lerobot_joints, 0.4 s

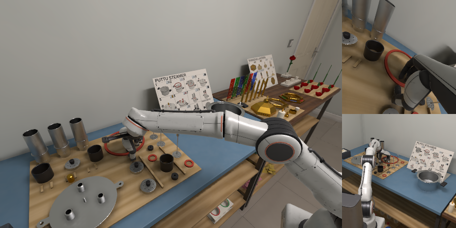R joints -16 46 53 -50 68 40, 855 140 5, 0 1 -100, 85 -52 0, 12, tips 24 42 154, 25 89 156, 9 62 106, -14 57 94, -30 55 85. Torso joints 347. Base. Camera 383 532 571, 46 -73 -50, -84 -54 2
{"j1.pos": -15.8, "j2.pos": 46.4, "j3.pos": 52.5, "j4.pos": -49.9, "j5.pos": 68.0, "j6.pos": 40.5, "grip.pos": 9, "thumb_x.pos": 24.1, "thumb_y.pos": 42.4, "thumb_z.pos": 154.4, "index_x.pos": 24.8, "index_y.pos": 89.3, "index_z.pos": 155.6, "middle_x.pos": 8.8, "middle_y.pos": 61.9, "middle_z.pos": 105.7, "ring_x.pos": -14.0, "ring_y.pos": 56.8, "ring_z.pos": 93.5, "little_x.pos": -30.3, "little_y.pos": 55.4, "little_z.pos": 84.6, "t1.pos": 347.1, "forward.pos": 0.0, "left.pos": 0.0, "turn_left.pos": 0.0}

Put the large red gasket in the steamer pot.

{"j1.pos": -15.9, "j2.pos": 46.5, "j3.pos": 52.8, "j4.pos": -49.9, "j5.pos": 68.0, "j6.pos": 40.5, "grip.pos": 6, "thumb_x.pos": 24.1, "thumb_y.pos": 47.3, "thumb_z.pos": 154.4, "index_x.pos": 24.7, "index_y.pos": 87.4, "index_z.pos": 156.6, "middle_x.pos": 8.7, "middle_y.pos": 62.0, "middle_z.pos": 105.8, "ring_x.pos": -14.1, "ring_y.pos": 56.3, "ring_z.pos": 93.9, "little_x.pos": -29.9, "little_y.pos": 55.4, "little_z.pos": 84.5, "t1.pos": 346.8, "forward.pos": 0.0, "left.pos": 0.0, "turn_left.pos": 0.0}
